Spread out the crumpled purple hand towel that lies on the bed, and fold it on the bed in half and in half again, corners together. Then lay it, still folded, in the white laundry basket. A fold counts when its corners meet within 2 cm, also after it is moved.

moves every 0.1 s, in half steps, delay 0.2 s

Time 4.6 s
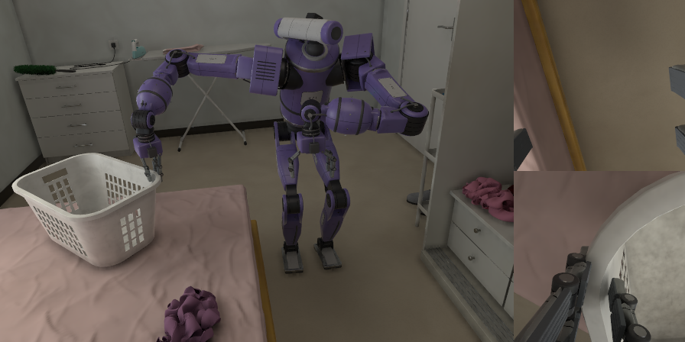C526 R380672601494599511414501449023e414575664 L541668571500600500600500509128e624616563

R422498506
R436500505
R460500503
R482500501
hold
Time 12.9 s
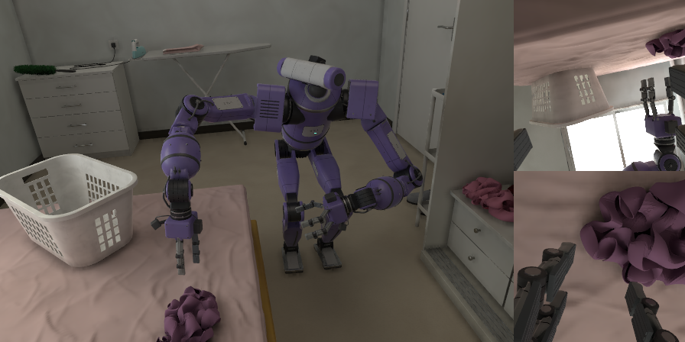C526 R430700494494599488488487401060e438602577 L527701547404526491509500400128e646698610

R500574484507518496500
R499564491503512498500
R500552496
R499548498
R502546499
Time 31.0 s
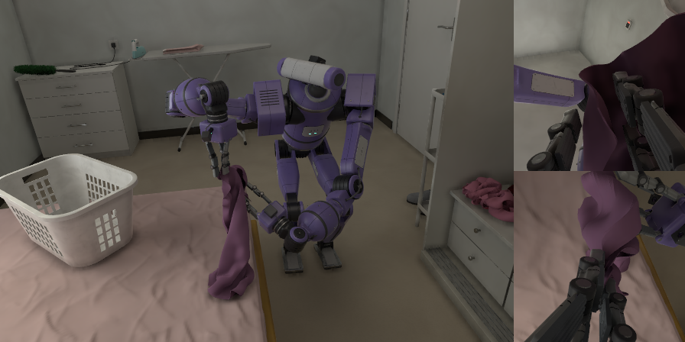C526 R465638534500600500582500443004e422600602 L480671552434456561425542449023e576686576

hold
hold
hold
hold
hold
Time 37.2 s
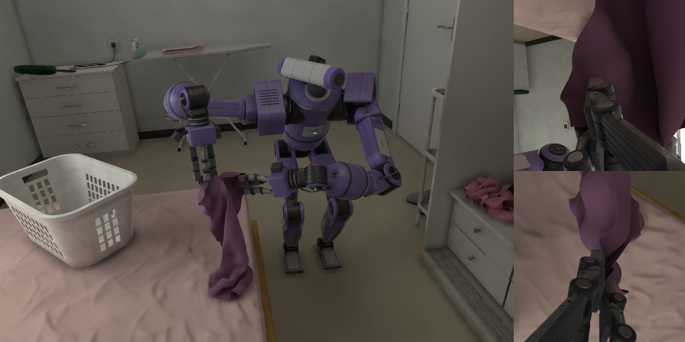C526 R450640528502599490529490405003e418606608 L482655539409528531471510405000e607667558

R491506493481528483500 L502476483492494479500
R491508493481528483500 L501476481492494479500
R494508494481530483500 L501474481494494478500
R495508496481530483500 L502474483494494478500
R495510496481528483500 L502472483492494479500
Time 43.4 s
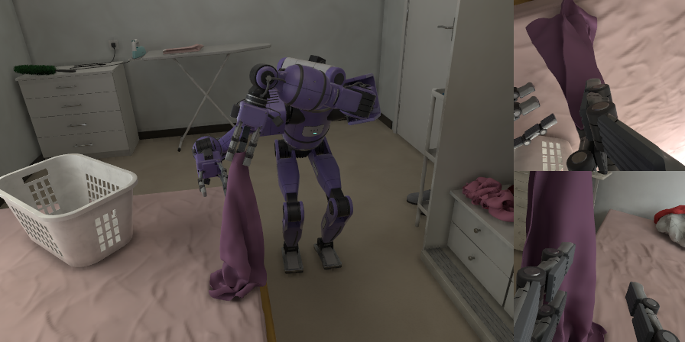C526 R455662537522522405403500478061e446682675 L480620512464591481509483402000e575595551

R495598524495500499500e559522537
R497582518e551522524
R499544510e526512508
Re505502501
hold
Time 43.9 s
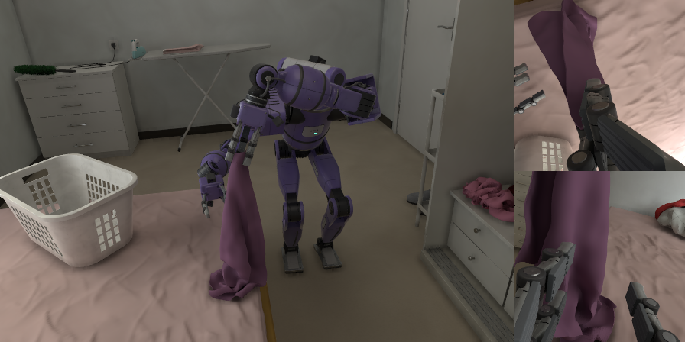C526 R454686543522517404402501478061e460687684 L480620512464591481509483402000e575595551

hold
hold
hold
hold
R501500497
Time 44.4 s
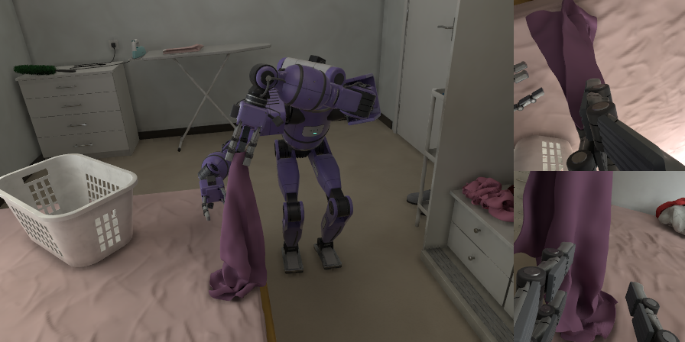C526 R454686543522518404403500478061e459686684 L480620512464591481509483402000e575595551

hold
hold
hold
hold
hold
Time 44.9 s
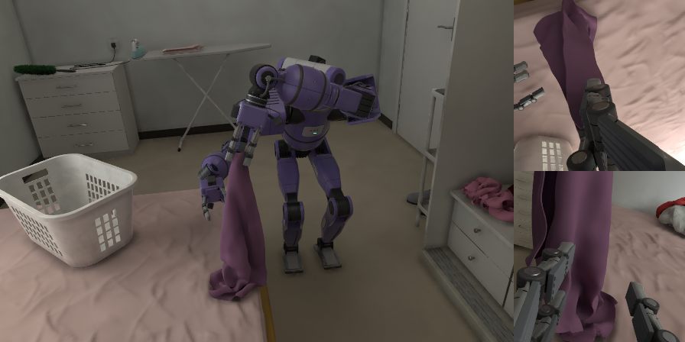C526 R454686543522518404403500478061e459687683 L480620512464591481509483402000e575595551

hold
hold
hold
hold
hold
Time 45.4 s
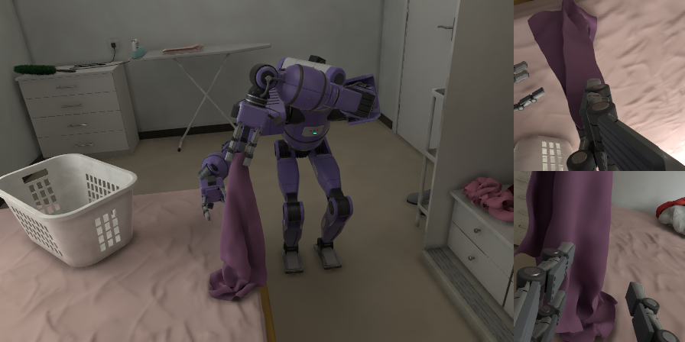C526 R454686543522518404403500478061e459687683 L480620512464591481509483402000e575595551

hold
hold
hold
hold
hold
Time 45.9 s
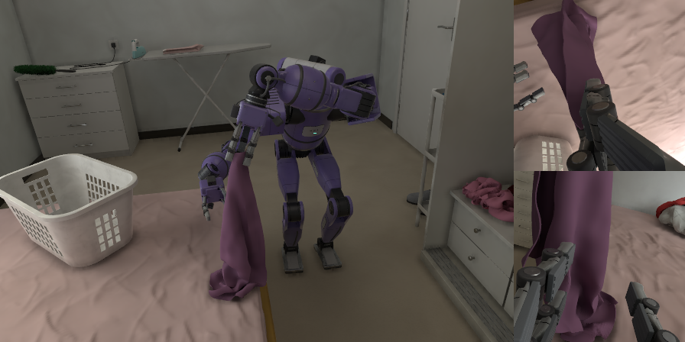C526 R454686543522518404403500478061e459687683 L480620512464591481509483402000e575595551

R522508510495490499490
R544518520492482498500
R554522524491478496500
R554522524491478496500
R554522524491478496500
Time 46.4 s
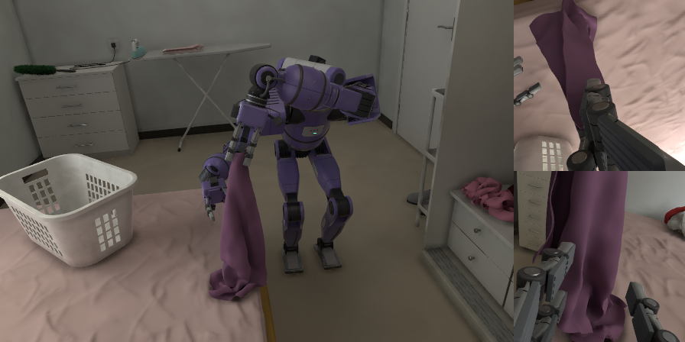C526 R460688546530514406405500469060e465689685 L480620512464591481509483402000e575595551

R550520522492480498500
R531512514495486499500
hold
R500502500
hold
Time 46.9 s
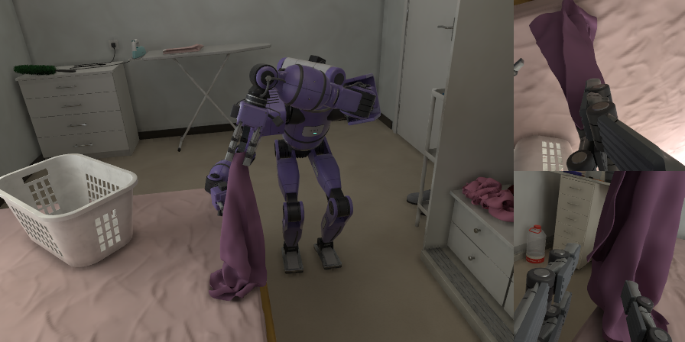C526 R472693551545506411411500454051e473693685 L480620512464591481509483402000e575595551

hold
hold
R517496481507510489489
R534490459510518478500
R540486453510520473500
R535488456510520473500
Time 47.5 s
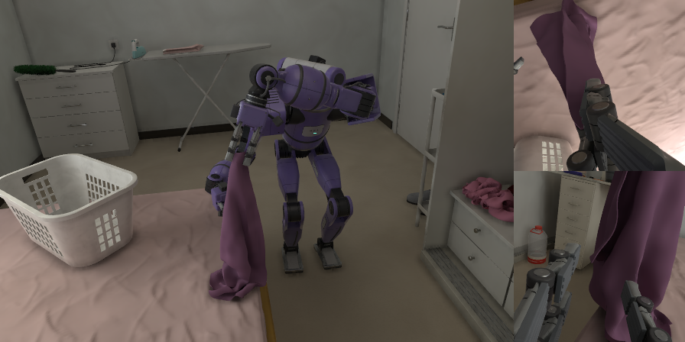C526 R474693548542507409409506459051e473694684 L480620512464591481509483402000e575595551

R530490460508514482500
R525494460
R519498461501502497500
R515502461
R513502462
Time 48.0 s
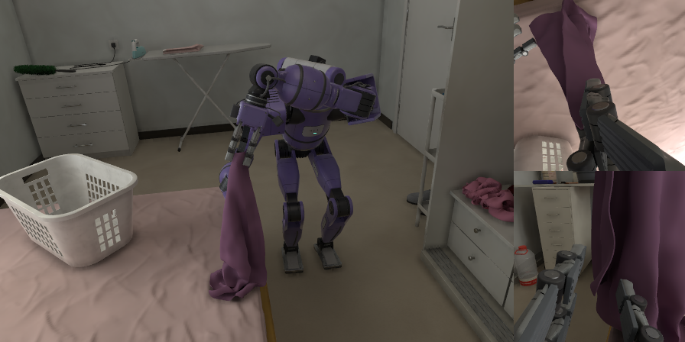C526 R482690536532507405407523470040e470697677 L480620512464591481509483402000e575595551

R512502465
R512504465
R510502466
R507500480
hold
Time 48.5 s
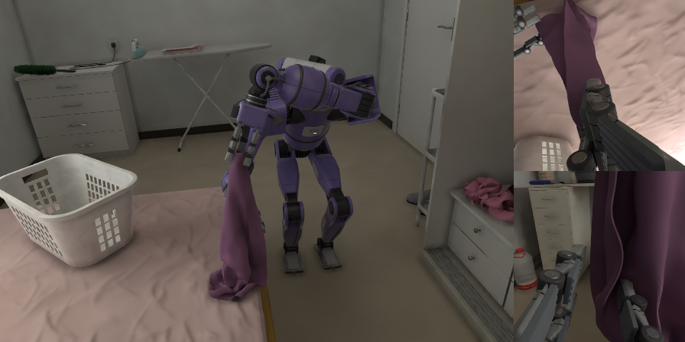C526 R486691526532507405407524471040e471703666 L480620512464591481509483402000e575595551

R500500500
hold
hold
hold
hold
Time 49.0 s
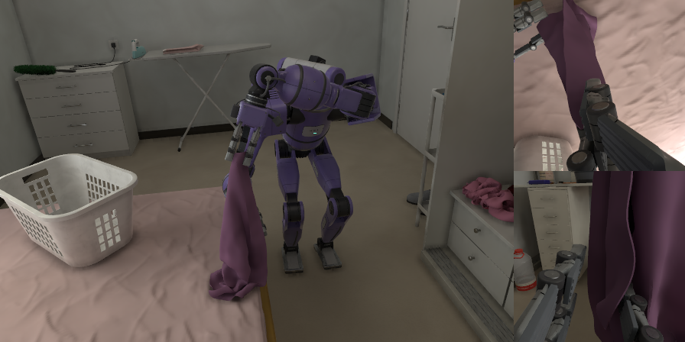C526 R486691524532507405407524471040e472703666 L480620512464591481509483402000e575595551

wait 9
R499500498500500500460
R495498496
R494498494
R495498496e500504493
R495498496e501504495
R495498496e499502494
Re498500497
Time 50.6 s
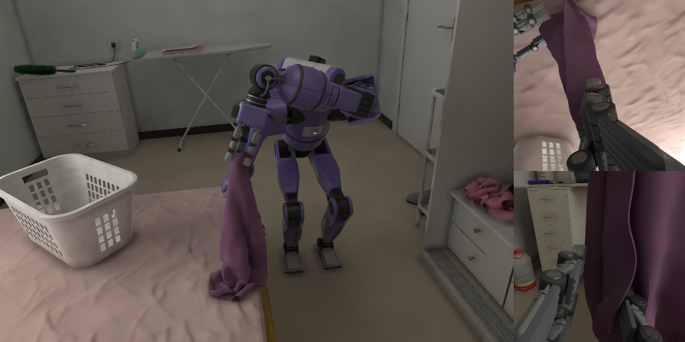C526 R485691523532507405407524471024e471704664 L480620512464591481509483402000e575595551

hold
hold
hold
hold
hold
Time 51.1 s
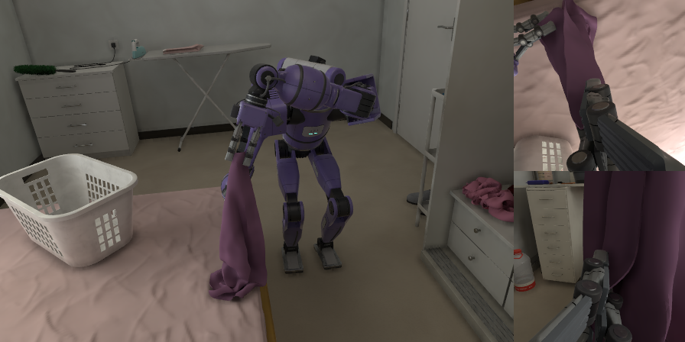C526 R485690523532507405407523471000e471704664 L480620512464591481509483402000e575595551

hold
hold
hold
hold
hold
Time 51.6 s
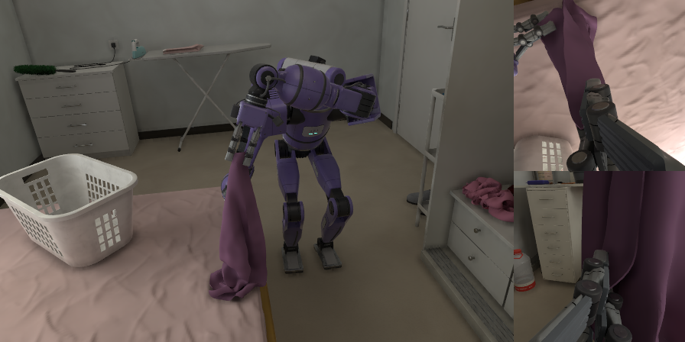C526 R485690523532507405407523471000e471704664 L480620512464591481509483402000e575595551

hold
R485480525504502511500 L500500500497500499500
R468460551508502521500 L500500500493500500500
R460450558508502525500e474468543 L500496500490500499500
R458452550509502527500e469468534 L502498499492500498500
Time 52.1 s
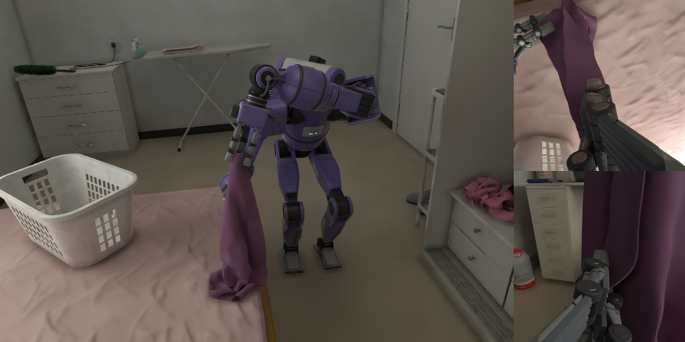C526 R482688527530511405406519472000e468701668 L480620512464591479509482402000e576595551

R454454536510500529500e448464519 L501498497493500500500
R450456522508498530500e427454506 L502494496492500498500
R446456506508494530500e412446491 L502490496490500499500
R442456497509492532500e406436478 L504488495490500499500
R440456489510490533500e408432470 L505490493489500497500
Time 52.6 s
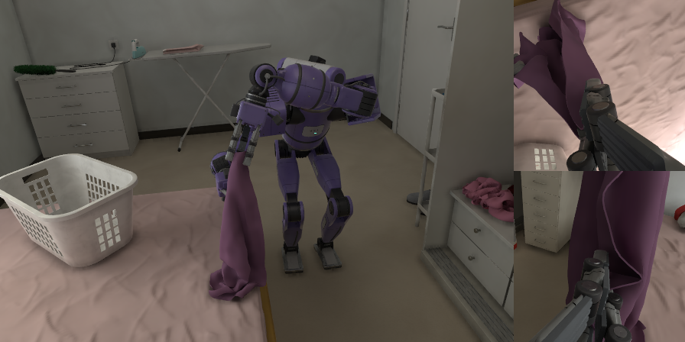C526 R470675537526526407404496472000e452689672 L480619511466590472509473404000e577593551

R441456486510490533500 L505490493489500497500
R442456488510492533500 L503488494489498497500
R442454488510492533500 L505486493490498499500
R439456487509492532500 L504486495490500499500
R439456487509492532500 L504488495489500497500
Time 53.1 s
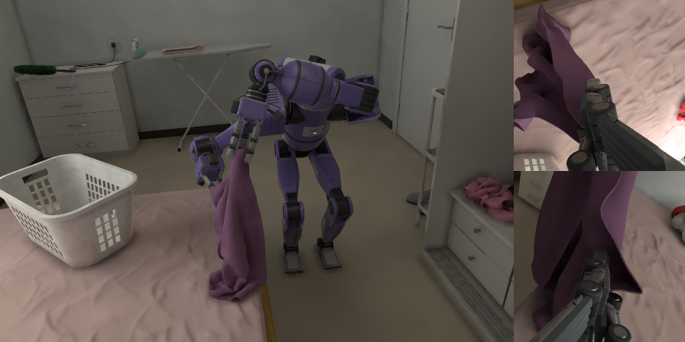C526 R454663534523543413413470462000e430669664 L481616509468587463509463407000e578591551

R441454486510492533500 L504486495491500496500
R444454484510492533500 L506484494491500496500
R453450479509490532500 L505484493489498497500
R459446473507486531500 L503482494489498497500e507480508
R464440466507484531500 L504480495490500499500e506478506
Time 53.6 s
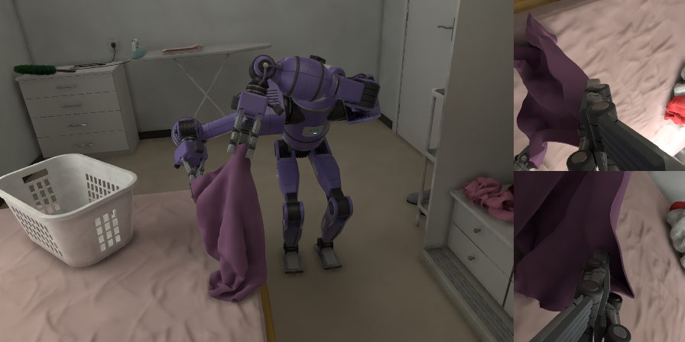C526 R438650530515557419429449451000e418649655 L483612508470584454508454411000e579588552

R469438463505482529500 L506480494490500499500e509486504
R474436460505480529500 L505480493489500497500e505490504
R475438457505480529500 L503478494489498497500
R475436457505482529500 L504478495489498497500
R475434457505482529500 L504476495489500497500
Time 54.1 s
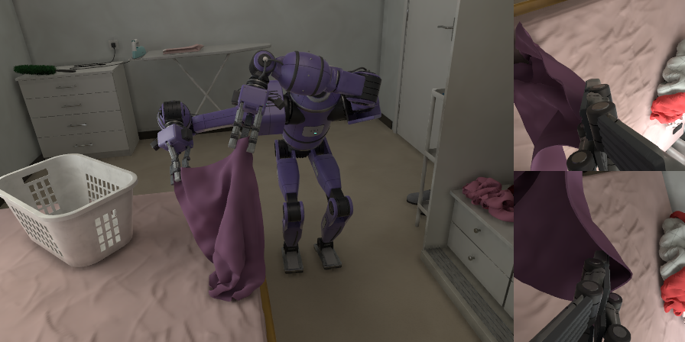C526 R429634520512565425455436437000e413632638 L484607506472579446507446416000e580584554

R476434459505480529500 L506476494489500497500
R476436459504480530500 L506476494490498499500
R474436460504482530500 L505478493490498499500
R475434461504482527500 L503476494489500497500e499496503
R479434464503486521500 L503474494490500499500e495504499
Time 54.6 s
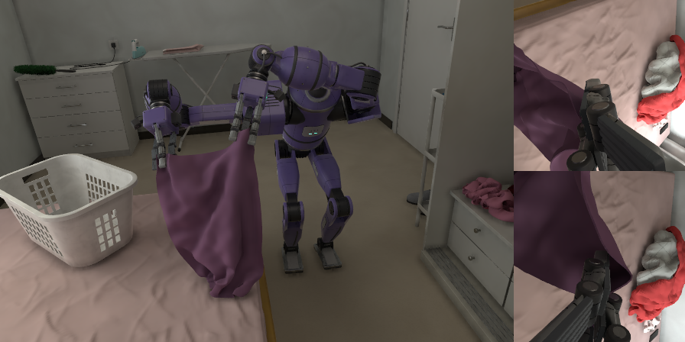C526 R422616509507572431487432428000e414616621 L485600505474574438507437422000e580580555

R483436466499490514500 L502472496493500500500e493502500
R486436471495494507500 L501472495493500500500
R486436476494496501500 L500472496493500500500e489500502
R487436478493496500500 L500470496495500499500e487506501
R490442478494496501500 L500472496496500500500
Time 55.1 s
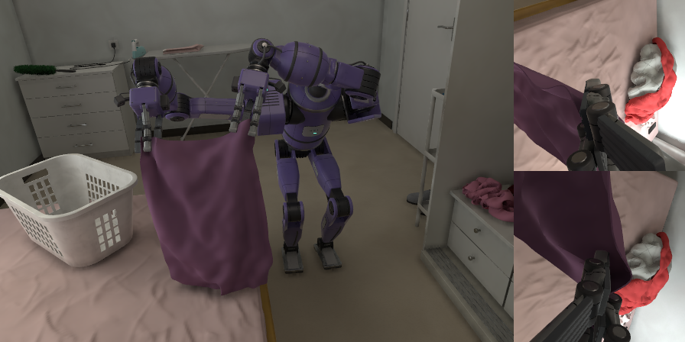C526 R417598500505573432505432427000e419603608 L486593503475569432506431428000e579580555

R495462487496498500500 L501482497
R500486496
hold
hold
hold
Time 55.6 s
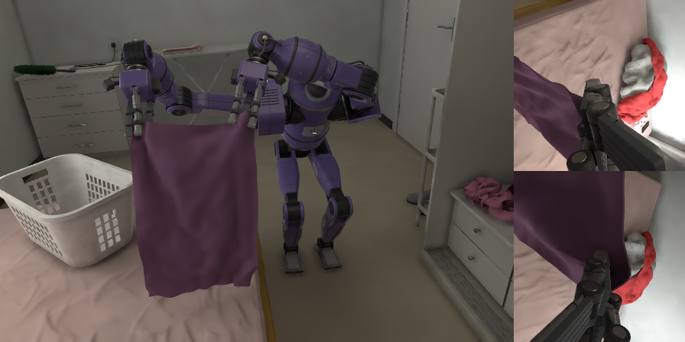C526 R415588496507571430506429430000e421598604 L486588502475567431506430429000e578580555

hold
hold
hold
hold
hold
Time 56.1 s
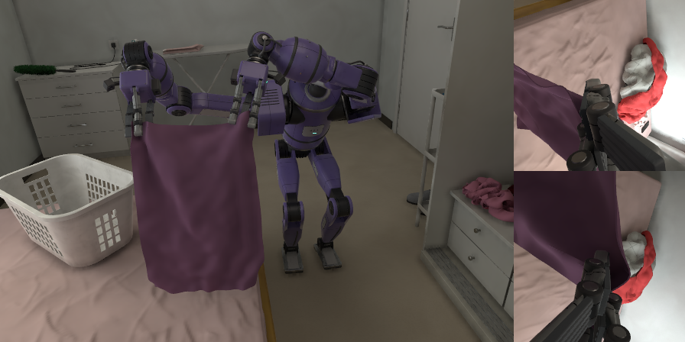C526 R415588496506571429506429430000e421598604 L486588502475567431506430429000e578580555

hold
hold
hold
hold
hold
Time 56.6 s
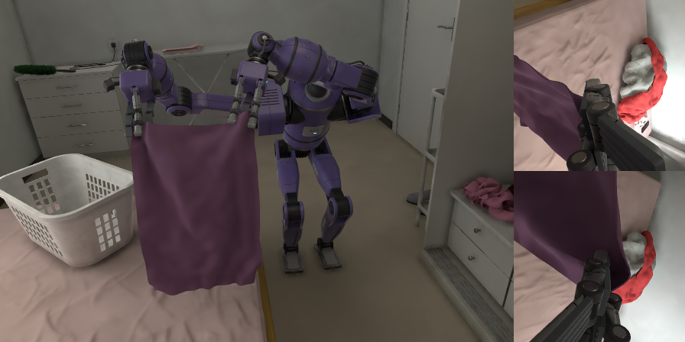C526 R415588496506571429506429430000e421598604 L486588502475567431506430429000e578580555

hold
hold
hold
hold
hold
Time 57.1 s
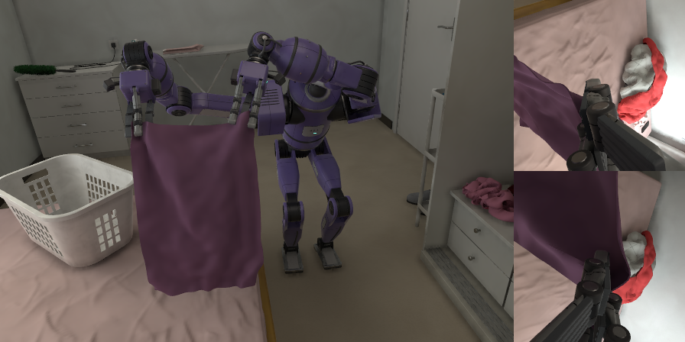C526 R415588496506571429506429430000e421598604 L486588502475567431506430429000e578580555

hold
hold
hold
hold
hold
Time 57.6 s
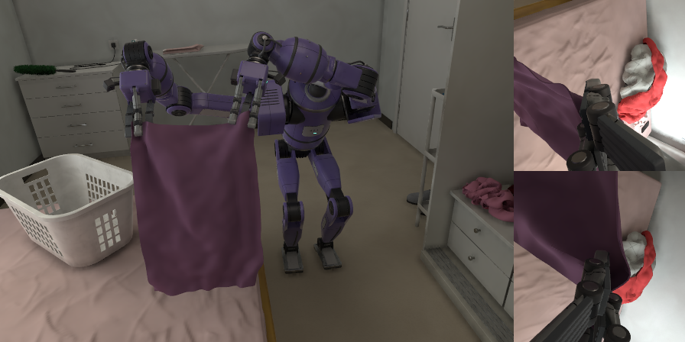C526 R415588496506571429506429430000e421598604 L486588502475567431506430429000e578580555

hold
hold
hold
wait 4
R501508474493500500500 L502500476494498497500
R500514449487500498500 L505502453486496496500
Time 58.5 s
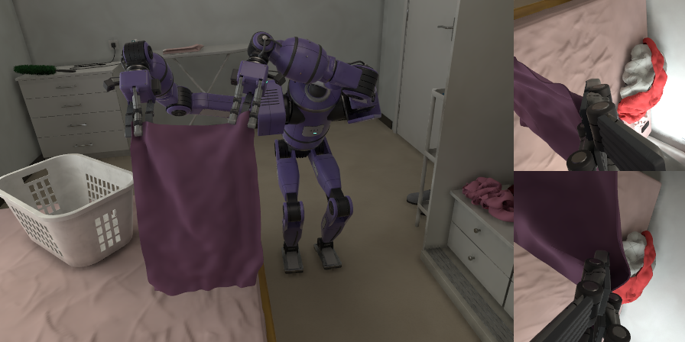C526 R415588496506571429506429430000e421598604 L486588502475567431506430429000e578580555

R499520438486500499500 L506506443484498496500
R502520443484500500500 L505510449486498496500
R500528465488500500500 L504516467489498497500
R497538488 L500528488495498499500
R495550515504500500500 L497542515505498501500
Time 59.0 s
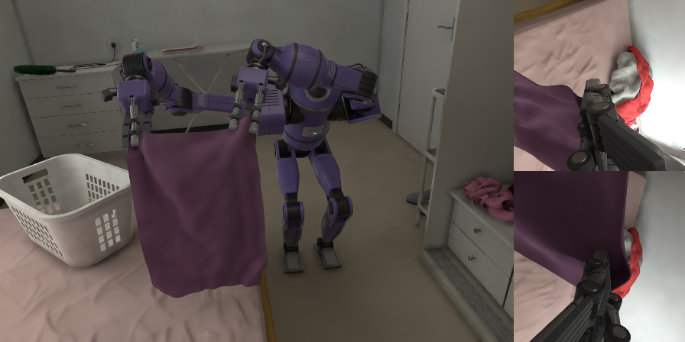C526 R416593483507562422506422438000e422599603 L487590491479560423506422438000e577583554

R496558537514500501500 L497556539514500501500
R495564554519500501500 L496564553519500501500e508522490
R495568559520500502500 L494566557522500501500e507522491
R494570561520500502500 L495570559522500501500e504524491
R495566563520498502500 L494566561520500502500e506532490
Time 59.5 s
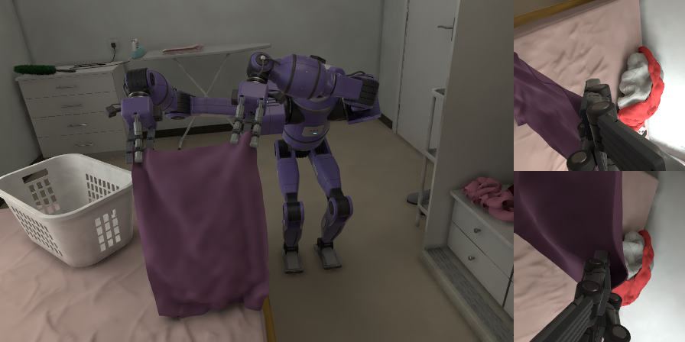C526 R415608491506569428506428431000e417606610 L486604499479567429506428431000e579589552

R493566564517500502500e487530545 L495568563520500502500e502534492
R495564563513500502500e486532555 L493564564517502502500
R494562566510500501500e487534554 L494562566517502502500
R494560566508502502500e490534554 L495562568518500503500
R493564564511502503500 L494564566517500502500
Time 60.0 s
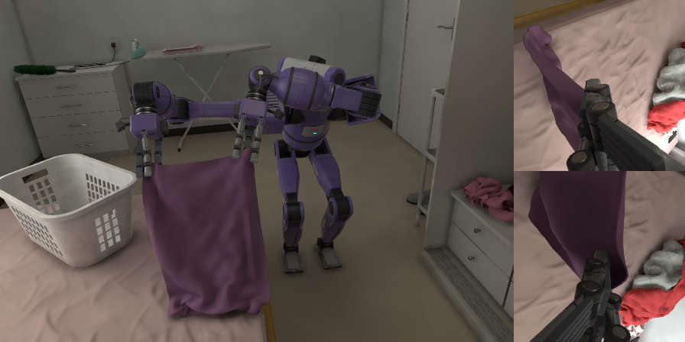C526 R413626509504579439507439421000e413615624 L484622516477577441507441420000e580598549

R494562566511500503500 L493564567517502502500
R494562566510500501500 L493562567517502502500
R494562566508502502500 L494562566515500503500
R493564564509502504500 L494562566516500504500
R494558561508500502500 L494558561515502503500
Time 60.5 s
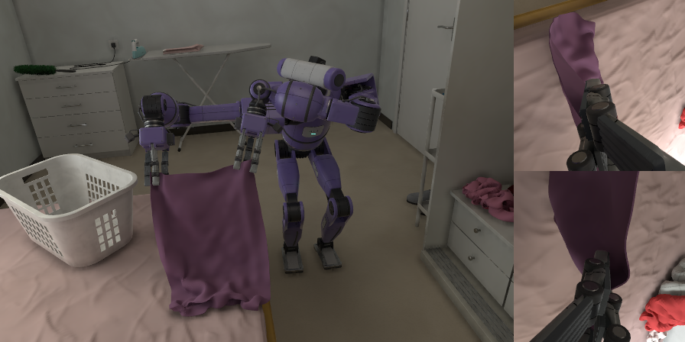C526 R411643527501584445507445417000e412625640 L483639534474585454508454411000e579609547

R496536537507500500500 L496536537510502501500
R498512513 L498512513504500500500
Le503492501
L502500499
hold
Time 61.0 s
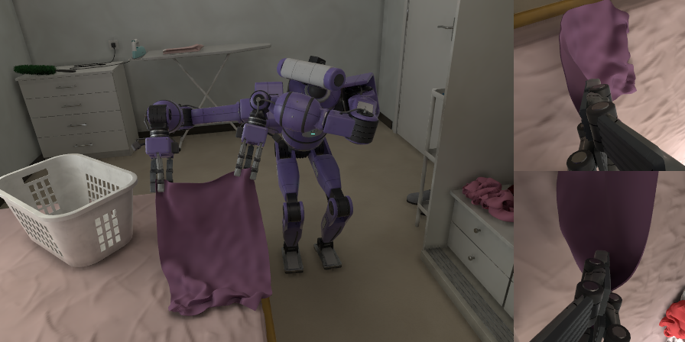C526 R410653537499586450508450414000e413628647 L482649544472588462508462408000e578614547

hold
hold
hold
L499498498
hold
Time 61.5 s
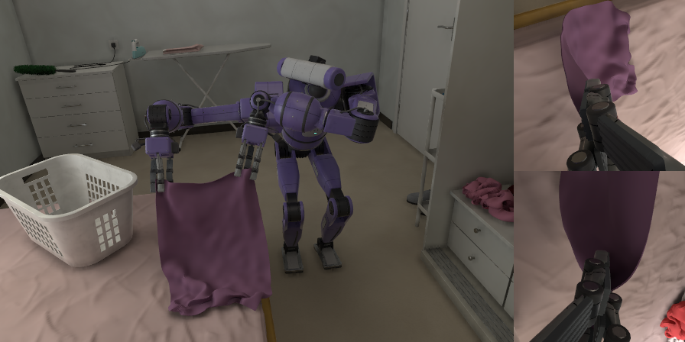C526 R410653537499587450508450414000e413628647 L482649544472588462508463408000e578614547

L500500500
hold
hold
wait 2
R497526527503500501500 L497526527509500504500
R495552554506500503500 L494552557516502507500
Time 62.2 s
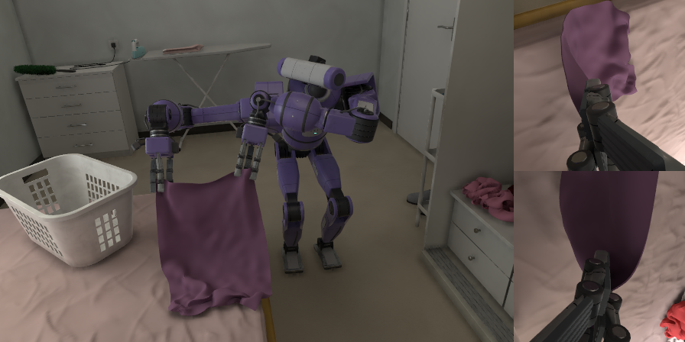C526 R410653537499587450508450414000e413628647 L482649544472588462508463408000e578614547

R493564564506502503500 L492562570518502510500
R495562563506502503500 L494560569519502509500
R495562563508500502500 L495562568519502509500
R493560564509500504500 L493562567519502509500
R493562564509502504500 L493560567518502508500
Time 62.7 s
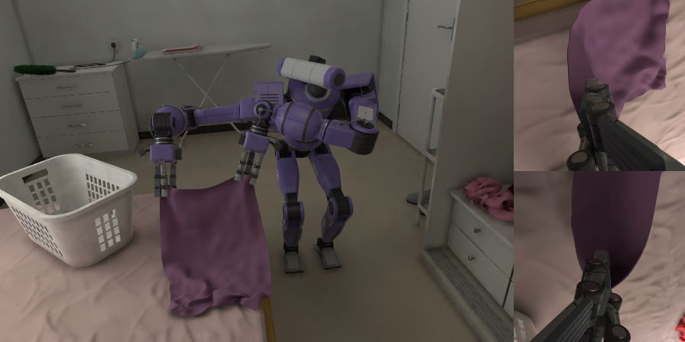C526 R409667551496589454508455411000e417635662 L480663559465591475509477403000e579629548

R495560563508502502500 L494560569518502508500
R495560563508500502500 L494560569518502510500e507558512
R495560563506500503500 L494560566517502509500
R493560564506502503500 L494558566512500509500
R493558564506502503500 L494558569510500508500
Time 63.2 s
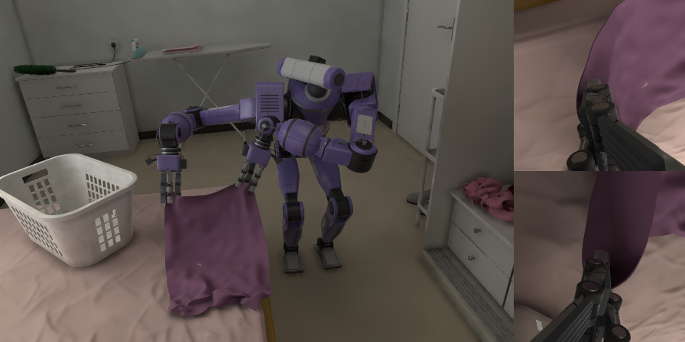C526 R408684568493592461508462408000e423639677 L478679578457590491509494401000e580646551

R493556564506500503500 L494558569507500508500
R496556565505500501500 L494558569507500508500
R494558566505502501500 L494558569507500508500
R493556564504502502500 L494556569507500508500
R493556564504500502500 L494556569505500509500
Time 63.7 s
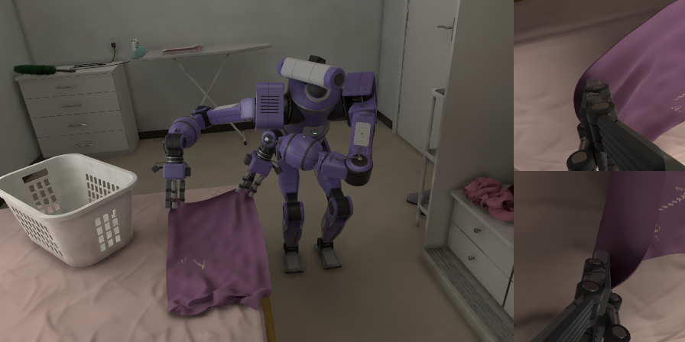C526 R406700586491594466508467406000e432643690 L477695596451587498510503401000e579662558

R495554568505500501500 L495556570505500509500
R495552568505500501500 L495554570502500508500e492548535
R494552569505500501500 L495554570500500507500e488544535
R493552571 L493554571500500507500e487546540
R493550571503500501500 L493552571498500508500
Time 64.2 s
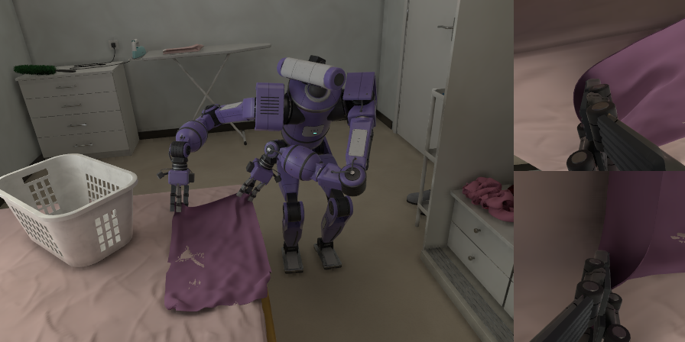C526 R404715604489595470508471405000e443645701 L475711615444583501509507401000e576676567

R493548571 L494548573495500507500
R494542569e542508529 L495544570494500506500
R496524544 L497526543496500505500
R499508514 L499508514
hold
